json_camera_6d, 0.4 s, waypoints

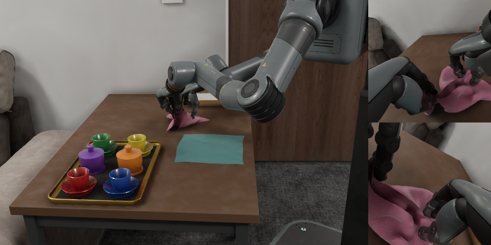R 11 -33 1566, -2 94 33, -84 -20 51, 23, tips 17 22 123, 25 58 124, 6 66 124, -13 40 67. L -32 -44 1448, 20 78 59, 69 31 -65, 0, tips 14 -39 123, 24 -52 125, 6 -56 122, -14 -43 56. Base. Camera 584, -4 -92 -38
{"right": {"position": [0.011, -0.033, 1.566], "rotation": [-0.550, 0.268, -0.791, -0.835, -0.198, 0.513], "gripper": 0.023, "thumb": [0.017, 0.022, 0.123], "index": [0.025, 0.058, 0.124], "middle": [0.006, 0.066, 0.124], "ring": [-0.013, 0.040, 0.067]}, "left": {"position": [-0.032, -0.044, 1.448], "rotation": [0.692, -0.540, 0.478, 0.693, 0.314, -0.649], "gripper": 0.000, "thumb": [0.014, -0.039, 0.123], "index": [0.024, -0.052, 0.125], "middle": [0.006, -0.056, 0.122], "ring": [-0.014, -0.043, 0.056]}, "base": [0.000, 0.000, 0.000]}

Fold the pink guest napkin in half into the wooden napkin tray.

{"right": {"position": [0.012, -0.029, 1.567], "rotation": [-0.552, 0.268, -0.790, -0.834, -0.193, 0.517], "gripper": 0.021, "thumb": [0.017, 0.022, 0.123], "index": [0.024, 0.051, 0.125], "middle": [0.006, 0.067, 0.125], "ring": [-0.013, 0.040, 0.067]}, "left": {"position": [-0.032, -0.044, 1.448], "rotation": [0.692, -0.541, 0.478, 0.693, 0.314, -0.649], "gripper": 0.000, "thumb": [0.020, -0.061, 0.114], "index": [0.023, -0.036, 0.118], "middle": [0.006, -0.051, 0.120], "ring": [-0.013, -0.043, 0.056]}, "base": [0.000, 0.000, 0.000]}
